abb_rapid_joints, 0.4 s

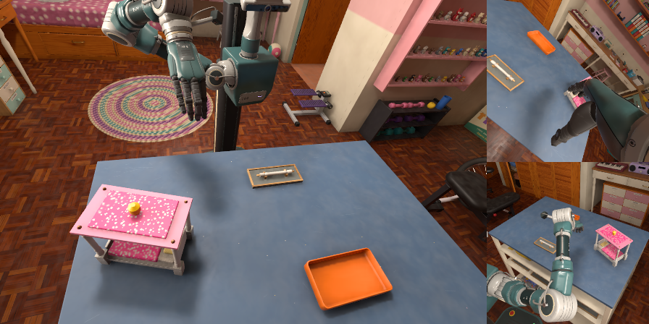R joints 19 121 16 106 117 -78 23, 398 -338 276, 0 0 -100, 100 0 0, 96, tips 15 -12 123, 21 106 124, 4 106 125, -13 107 122, -28 104 102. Torso joints 444. Base. Camera 901 -482 611, -58 38 -72, 42 90 13
MoveAbsJ [19.0,120.9,15.9,106.3,117.2,-78.2,22.6], vmax, fine, tool0;
g_MoveTo 96.0;
Set_thumb [14.9,-12.0,123.1];
Set_index [21.1,105.6,124.2];
Set_middle [3.9,106.3,125.3];
Set_ring [-12.6,106.7,121.6];
Set_little [-28.2,104.3,102.2];
Set_torso [444.1];
Set_base [0.0,0.0,0.0];

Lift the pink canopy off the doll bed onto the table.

MoveAbsJ [19.3,120.7,15.8,106.4,117.1,-78.3,22.6], vmax, fine, tool0;
Set_base [27.8,31.0,9.8];
